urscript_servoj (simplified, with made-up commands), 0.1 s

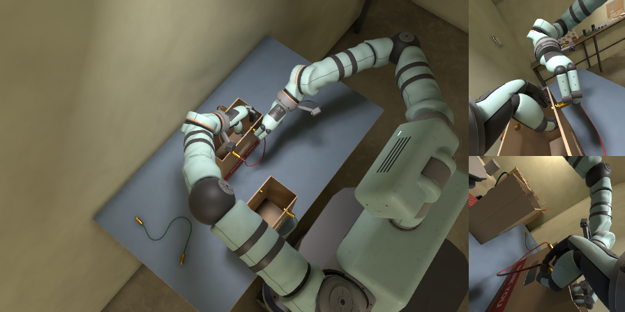R joints 57 66 -53 120 111 -39 -30, 440 -75 162, 22 36 -91, 2 93 38, 0, tips 15 30 91, 16 43 93, 5 37 62. L joints 120 27 -127 76 11 52 84, 481 -77 173, -32 -23 -92, -9 97 -21, 32, tips 13 -17 105, 18 -62 105, 3 -62 105. Torso joints 232. Base. Camera 172 406 1310, 23 -31 -92, -80 -60 0
right: servoj([0.9983, 1.1549, -0.9179, 2.0897, 1.9341, -0.6830, -0.5196])
right: rq_move(255)
right: set_thumb([0.015, 0.030, 0.091])
right: set_index([0.016, 0.043, 0.093])
right: set_middle([0.005, 0.037, 0.062])
left: servoj([2.0857, 0.4788, -2.2178, 1.3213, 0.1967, 0.9135, 1.4584])
left: rq_move(153)
left: set_thumb([0.013, -0.017, 0.105])
left: set_index([0.018, -0.062, 0.105])
left: set_middle([0.003, -0.062, 0.105])
set_torso([0.232])
set_base([0.000, 0.000, 0.0000])

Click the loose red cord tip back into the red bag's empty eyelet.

right: servoj([1.0009, 1.1482, -0.9162, 2.0768, 1.9429, -0.6895, -0.5279])
right: set_thumb([0.015, 0.038, 0.087])
right: set_index([0.017, 0.037, 0.088])
right: set_middle([0.005, 0.037, 0.060])
left: servoj([2.0859, 0.4804, -2.2169, 1.3270, 0.1983, 0.9092, 1.4581])
left: rq_move(152)
set_base([0.000, 0.000, 0.0001])
